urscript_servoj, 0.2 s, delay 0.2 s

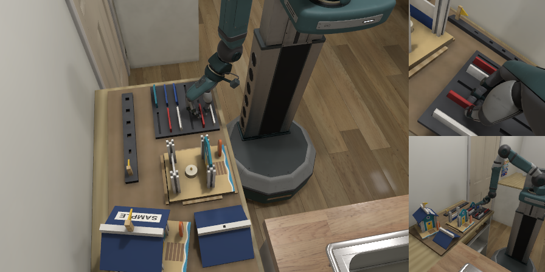R joints 72 53 125 -32 23, 229 -425 906, 22 8 -97, 0 -100 -8, 3, tips 15 37 125, 21 55 126, 4 56 126. Torso joints 807. Base. Camera 866 -542 1741, -54 11 -83, 19 98 1
servoj([1.2518, 0.9181, 2.1818, -0.5612, 0.4004])
rq_move(246)
set_thumb([0.015, 0.037, 0.125])
set_index([0.021, 0.055, 0.126])
set_middle([0.004, 0.056, 0.126])
set_torso([0.807])
set_base([0.000, 0.000, 0.0000])

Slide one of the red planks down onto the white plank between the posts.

servoj([1.2435, 0.8568, 2.1944, -0.5080, 0.4085])
rq_move(255)
set_thumb([0.015, 0.040, 0.124])
set_index([0.021, 0.053, 0.126])
set_middle([0.004, 0.055, 0.125])
set_base([0.000, 0.000, 0.0004])
